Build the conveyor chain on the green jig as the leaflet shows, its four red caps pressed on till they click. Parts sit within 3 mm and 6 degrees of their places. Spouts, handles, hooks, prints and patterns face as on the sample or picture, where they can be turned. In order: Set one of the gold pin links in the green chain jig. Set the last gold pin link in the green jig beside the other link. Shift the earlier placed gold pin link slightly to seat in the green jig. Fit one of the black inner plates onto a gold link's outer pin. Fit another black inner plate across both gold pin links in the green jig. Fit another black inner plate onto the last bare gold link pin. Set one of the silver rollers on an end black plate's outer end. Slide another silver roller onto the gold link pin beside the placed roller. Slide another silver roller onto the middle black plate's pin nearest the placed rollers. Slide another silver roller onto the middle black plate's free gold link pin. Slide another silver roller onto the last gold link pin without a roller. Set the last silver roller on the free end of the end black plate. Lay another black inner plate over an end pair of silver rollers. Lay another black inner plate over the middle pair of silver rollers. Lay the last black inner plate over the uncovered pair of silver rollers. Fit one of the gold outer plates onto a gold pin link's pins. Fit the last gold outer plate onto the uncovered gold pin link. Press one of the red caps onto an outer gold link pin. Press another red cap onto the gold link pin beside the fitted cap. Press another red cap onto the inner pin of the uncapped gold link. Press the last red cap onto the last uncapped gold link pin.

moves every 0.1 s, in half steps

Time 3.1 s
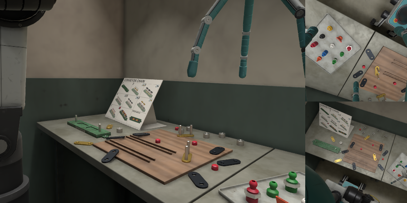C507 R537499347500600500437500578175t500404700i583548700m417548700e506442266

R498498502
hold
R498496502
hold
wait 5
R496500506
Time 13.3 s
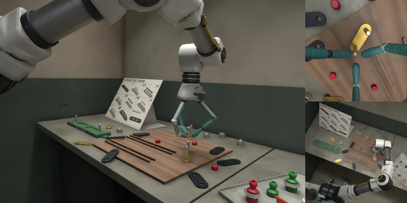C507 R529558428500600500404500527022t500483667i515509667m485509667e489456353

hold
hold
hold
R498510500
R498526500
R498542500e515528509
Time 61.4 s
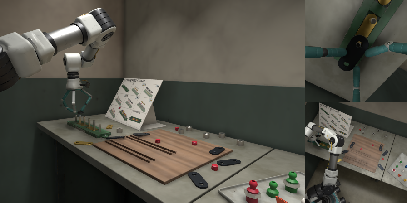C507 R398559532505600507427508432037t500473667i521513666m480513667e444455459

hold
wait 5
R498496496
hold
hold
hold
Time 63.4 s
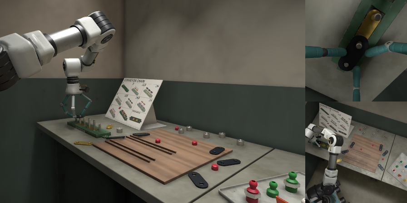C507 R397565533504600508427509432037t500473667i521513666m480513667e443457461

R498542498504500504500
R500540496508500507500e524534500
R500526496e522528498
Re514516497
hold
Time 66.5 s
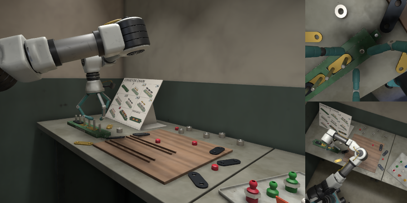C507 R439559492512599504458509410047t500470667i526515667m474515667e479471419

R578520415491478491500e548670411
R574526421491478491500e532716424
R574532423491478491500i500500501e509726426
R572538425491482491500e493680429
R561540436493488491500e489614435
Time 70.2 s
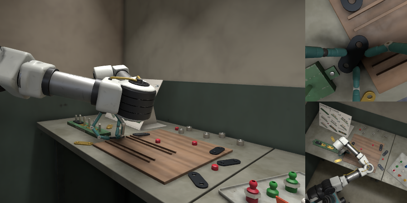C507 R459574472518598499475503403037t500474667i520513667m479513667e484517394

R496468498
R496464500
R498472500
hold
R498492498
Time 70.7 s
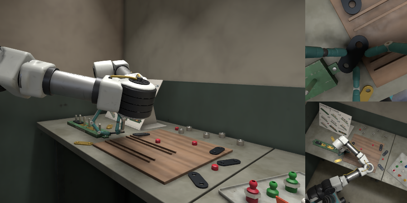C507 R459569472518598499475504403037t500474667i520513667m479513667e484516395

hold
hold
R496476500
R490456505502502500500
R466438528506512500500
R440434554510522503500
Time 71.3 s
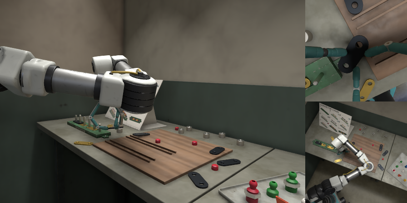C507 R456563475517598500472505404037t500474667i520513667m479513667e485512397

R416440576512530503500
R404450587514534505500e483334597
R395462591514536505500e469346602
R391474594516536507500e454368605
R389484596516536507500
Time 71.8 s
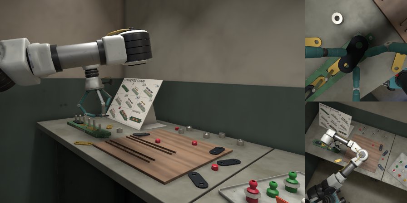C507 R439555491516599504452512413037t500474667i520513667m479513667e481480418

R391492596516536507500
R393502595515536509500
R400512587515534509500
R421522569512526507500
R447530546510518505500
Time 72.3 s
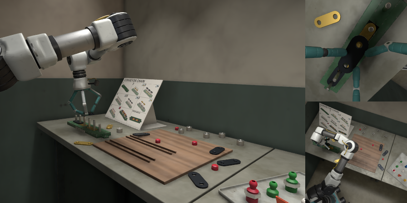C507 R419556511514599510432517428037t500474667i520513667m479513667e467463439

R470524524
hold
hold
R496498498502500502500
hold
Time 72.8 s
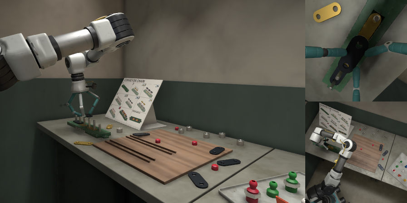C507 R415559514513598512429518432037t500474667i520513667m479513667e464462443

R498496498
R498500498e504510500
R500506498e504514502
R500518498e504516504
R500526498e501518508
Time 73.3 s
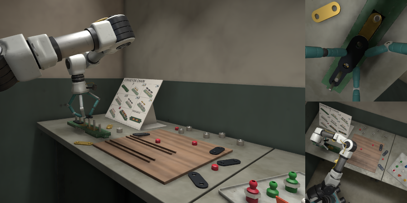C507 R415561514512598512429517432037t500474667i520513667m479513667e465464443

R498534498
R498540498
R498542498
R498540498
R498530498
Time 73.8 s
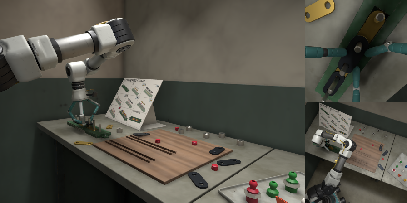C507 R415570514512598512429517432037t500474667i520513667m479513667e464466445

R498518498
hold
hold
hold
R498498498498500498500
Rt500502499i499498499m501499499
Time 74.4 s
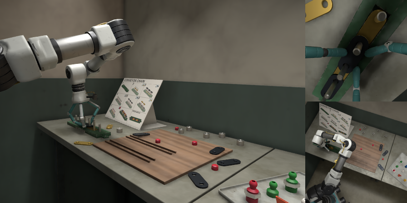C507 R415572514512598512429517432037t500474667i520513667m479513667e464467446

Rt500499500i503500500m498501500
R498496498500500500500t500496501i505502501m495502501
Ri505502501
Rt500497500i504502500
R498494498
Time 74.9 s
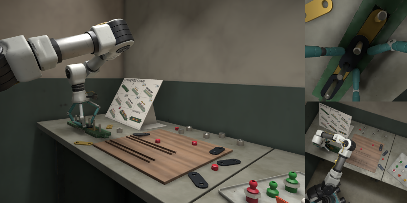C507 R415572514513598512429517431048t500470668i526515667m474515667e463467446

R498476498
R500452496
R517428485500496500500i499499500
R538418471500490500500e543506437
R570430451498484500500e565532410
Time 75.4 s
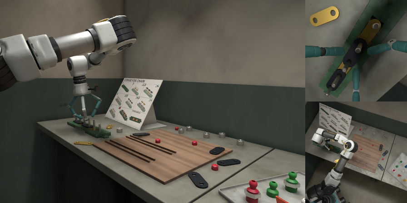C507 R419561512512598512431517429047t500470667i526515667m474515668e466465441

R595454435496480500500
R612474424496476500500
R618488420496474500500
R618492418496472500500
R618496418496472500500
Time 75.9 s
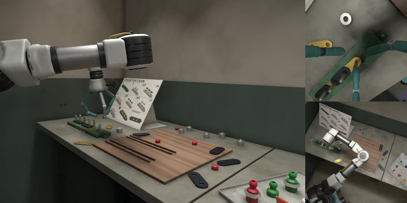C507 R442556497509599512445515418047t500470667i526515667m474515668e482483415

R618498418496472500500
R618502418496474498500e507678398
R618502418496474498500
R620504416496474498500e484616411
R622504415496474498500e484574409
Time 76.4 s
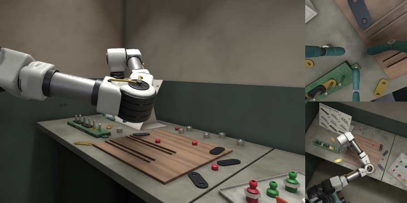C507 R464557482506599512460514409047t500470667i526515667m474515668e484517394

R622504415496474498500e489532403
R622502415496474498500e491504403
R622502417496474498500e490490409
R622502417498474498500e488494421
R622504419498474498500
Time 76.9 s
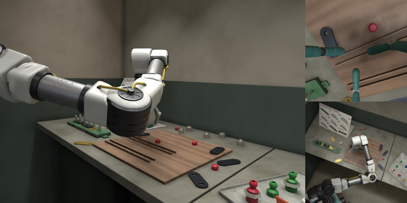C507 R491558464503599511480512403047t500470667i526515667m474515668e482521375

R622506419498472498500
R620508418498472498500
R620508418498472500500
R620510416498472500500
R620510418498474500500
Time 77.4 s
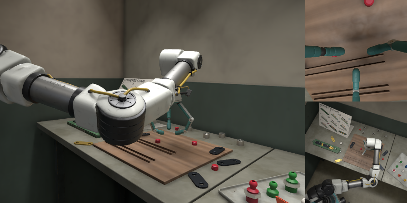C507 R514560449501599511497511401047t500470667i526515667m474515668e479523366

R618512418500474498500
R618512418500472498500
R618514418500472498500
R618516418498472498500e511476517
R616518420498474498500e516472529
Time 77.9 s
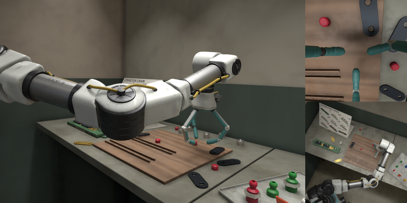C507 R541564431498599511518511402047t500470667i526515667m474515668e479519364

R614522422500474498500
R608526425500476498500
R587530438500480498500
R563530454498484498500
R536520473
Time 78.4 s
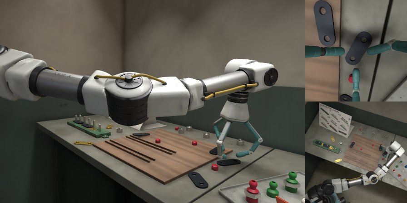C507 R561570418495599510532511406047t500470667i526515667m474515668e483513371

hold
hold
hold
R496498500
hold
R496504500
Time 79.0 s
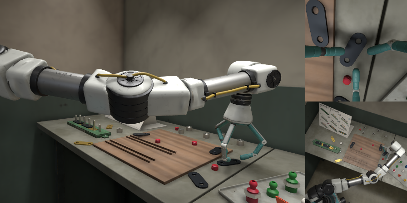C507 R562571417496599510533510406047t500470667i526515667m474515668e483512372

R496516502
R494526502502500500500
R494530502
R496522500
R496512500
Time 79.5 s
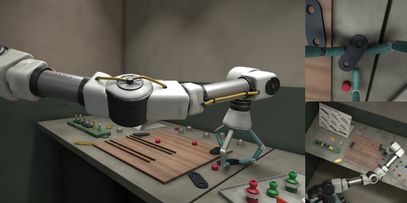C507 R562576418496599510533511406047t500470667i526515667m474515668e483514372

hold
hold
hold
Rt500505500i496498500m504498500
hold
Rt500505500i496498500m504498500
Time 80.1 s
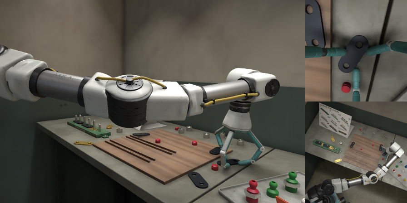C507 R562577418496599510533511406042t500473668i524514667m477514667e482514372

Rt500501499i499499500m501499500
Rt500503498i496497498m504497498
hold
Rt500504498i496497498m504497498
hold
Ri497497499
hold
R494490500
R490474503
R469458516500506500500
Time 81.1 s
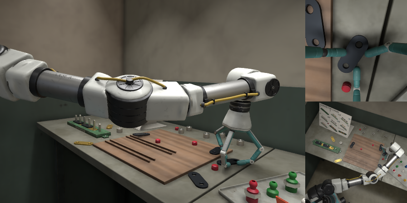C507 R562576418496599510533511406037t500474666i520513666m480513666e482514372

R435448535498516500500
R404450551498524500500
R383454564498528500500
R373460569500530500500e486536477
R370466573500532502500e487538489
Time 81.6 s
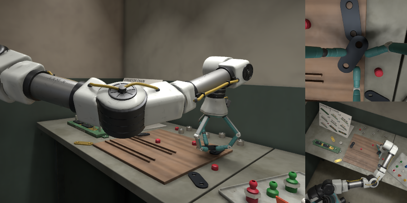C507 R547568426498600509521509403037t500474666i520513666m480513666e479519364

R368470575500532502500
R368472577500532502500
R366474577500534502500
R368474575502534502500e505496512
R368476575502534504500e509486517
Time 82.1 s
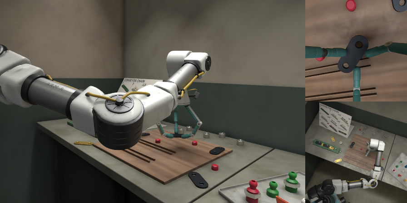C507 R518562444501600509495509401037t500474666i520513666m480513666e478524364

R368478575502532504500
R366480575500532502500
R366482575500532502500
R366482573500534502500
R368484573502534502500
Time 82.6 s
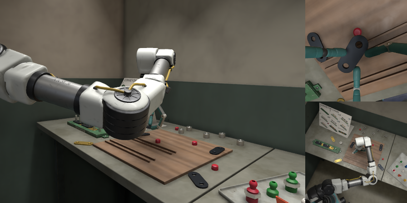C507 R492558460503600508473509404037t500474666i520513666m480513666e481521372

R368484573502534502500
R368486573502534502500
R368486575502534502500
R368488575502534502500
R366490575502532502500
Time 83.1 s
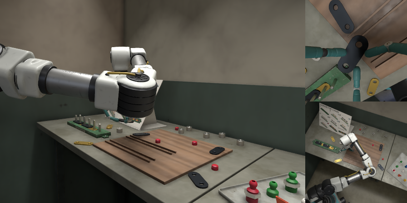C507 R468556474505600508453509412037t500474666i520513666m480513666e485511388

R366494573502532502500
R369498571502532500500
R373502569502532500500
R387510562502530502500
R410518548502524502500
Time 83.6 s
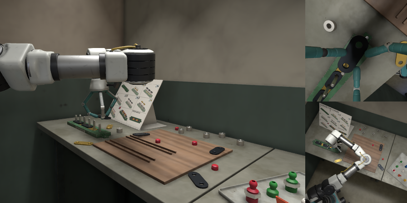C507 R439556491507599507433510427037t500474666i520513666m480513666e484492412

R442518530502516502500
R469510514
hold
hold
R498498498502500500500
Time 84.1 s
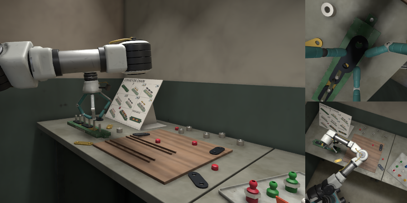C507 R432559495507599507428510432037t500474666i520513666m480513666e482487419

hold
R498496498
hold
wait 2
R498494498
hold
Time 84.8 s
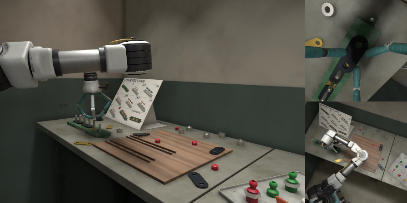C507 R432559495507599508428511432037t500474666i520513666m480513666e482487419

hold
hold
R498504496e504514496
R498512496
R500520496
R500522498
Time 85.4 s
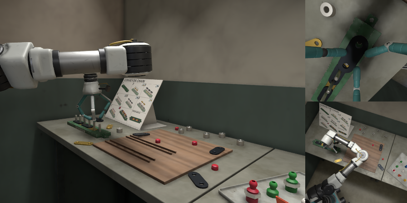C507 R432560495507599508428511432037t500474666i520513666m480513666e482488419

R498518498
R496512498
R498508498
R498508498
R498518498
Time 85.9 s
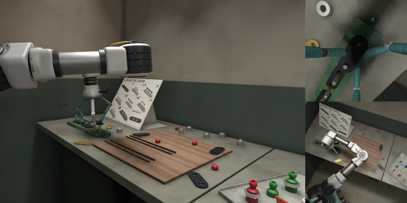C507 R432564495507599508428511432037t500474666i520513666m480513666e482489419

R498532498
R498540498498500498500
R498540498
R498526498
hold
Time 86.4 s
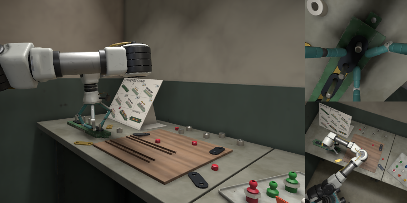C507 R432571495508599507428510432037t500474666i520513666m480513666e482489420

R498502498
hold
hold
hold
R498496498498500500500
Rt500503499m501497500
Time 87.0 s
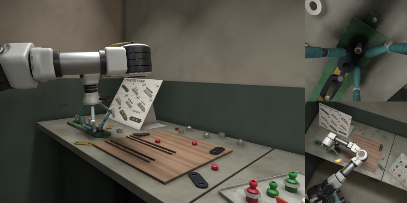C507 R433572495508599507428510432037t500474666i520513666m480513666e482489420

R498498498t500501500i499499500m500499500
Rt500499500i501500500m499500500
Rt500499500i502501500m499501500
Rt500498500m498502500
Rt500497501i504502500m496502500
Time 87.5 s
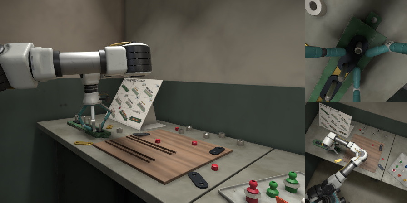C507 R433572494508600506428510432041t500472667i522514666m478514666e482489421

Ri504501501m496501501
hold
R498494498i502500501
R498476498
R500452498m499500500
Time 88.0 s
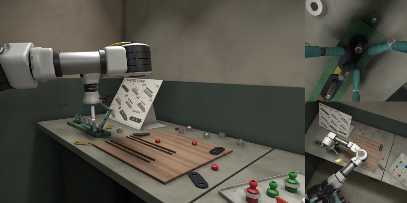C507 R433570494508600506428510432047t500470668i526515668m475515667e482489420

R512422503
R531404512498500502500
R568428527496500506500
R599470541493500510500
R615518546491500509500
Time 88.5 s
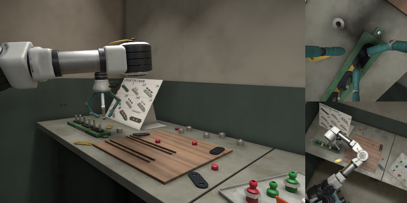C507 R441558498505600504428506431047t500470668i526515668m474515667e482488418

R613546544491500509500
R586556532
R555554520498500504500
R528536508
hold
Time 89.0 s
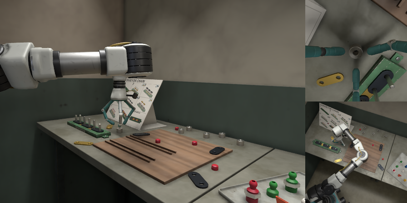C507 R458568505499600500428499431047t500470668i526515668m474515667e482489419

hold
R498500498
hold
hold
R496510498t500501500i499499500m501500500
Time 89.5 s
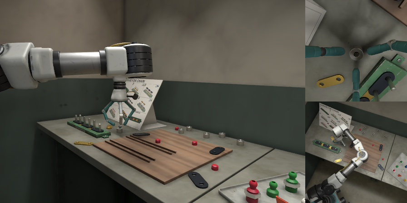C507 R458569505500600500427500431047t500470668i526515668m474515667e482489418

R496522498t500506497i494496497m506497497
R498528498t500502500i498499500m502499500
R498526498t500504498i495497498m505497498
R498516498t500499502i501501502m499500502
Ri501501501
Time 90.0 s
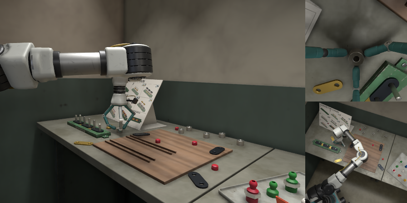C507 R458574505500600500427500431038t500474667i522512667m478513667e482490419

hold
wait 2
Rt500505500i496497500m504498500
hold
Rt500505500i496498500m504498500
Rt500505500i496498500m504498500
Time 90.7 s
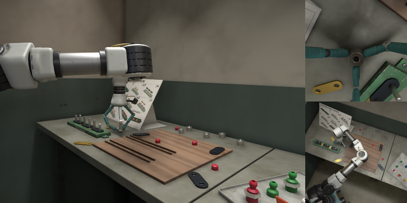C507 R458575505500600500427500431032t500478668i519511667m480511667e482490419

Rt500505500i496498500m504498500
Rt500502500i496498500m504498500
Rt500499499i501500500m501500500
Rt500503498i497498498m503498498
Rt500507497i494496497m505497497
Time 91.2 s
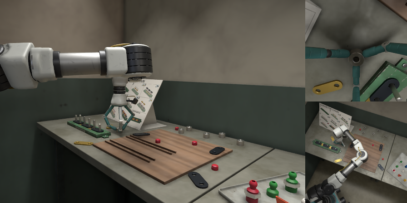C507 R458574505500600500427500431026t500480667i517510668m484509668e482490419

hold
Rt500505498
hold
R496488498
R494472500
R475454510
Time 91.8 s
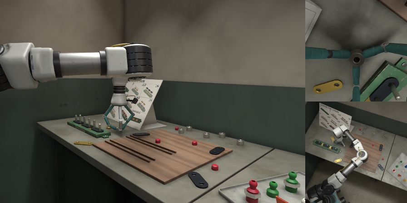C507 R458573505500600500427500431024t500482667i516510668m484509667e482490419

R446440526
R413436542
R390440554i493496496m506496497
R377448559t500506497m507496496
R373456561i492495495
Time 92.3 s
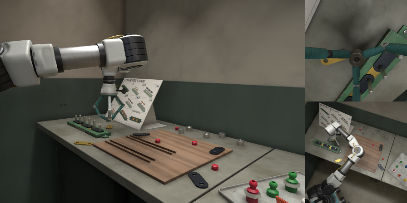C507 R442562513500600500428500431024t500482667i516510667m484509667e476480431

R369464563500502500500i492495496
R367468565
R367474565
R367480567e417476594
R369488565
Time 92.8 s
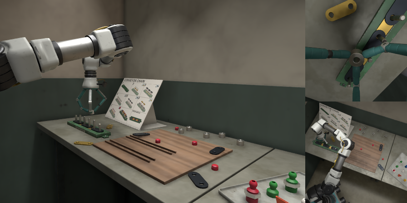C507 R416556527501600500427500432024t500482667i516510667m484509667e460469452

R371498563
R388508554
R415518538
R446520522
R473514510
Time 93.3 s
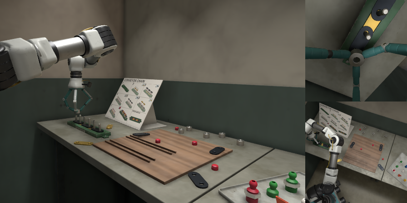C507 R395559538501600499427500432024t500482667i516510667m484509667e445468466

hold
hold
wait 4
R498498498
hold
hold
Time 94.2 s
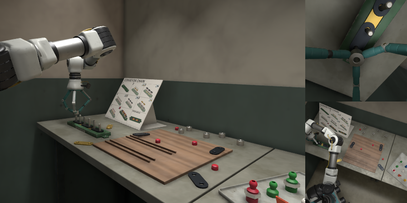C507 R394560539500600500427500432024t500482667i516510667m484509667e444469467

R498504496
R500514496500502500500
R500526496
R500536498e503528508
R498540498
